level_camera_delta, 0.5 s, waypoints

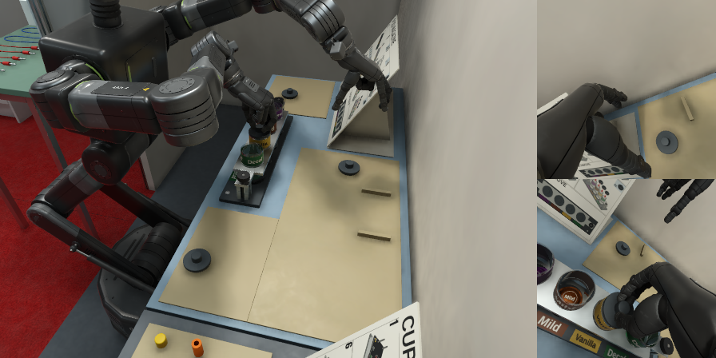R -25 539 851, 2 100 0, 97 -2 -24, 14, tips 15 31 124, 23 59 126, 6 60 125, -10 43 56, -22 42 51. L 219 460 811, 0 100 0, -100 0 -1, 96, tips 16 12 123, 23 -105 125, 6 -102 126, -10 -40 66, -21 -39 60. Base. Camera 660, 0 65 76, 100 0 0

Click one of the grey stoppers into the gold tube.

R501501500500500501486t500507498i500495499m500497498r500500500l501499501 L500535501500499500498t498492501i500505501m500499499r500500500l500500500 B500500500
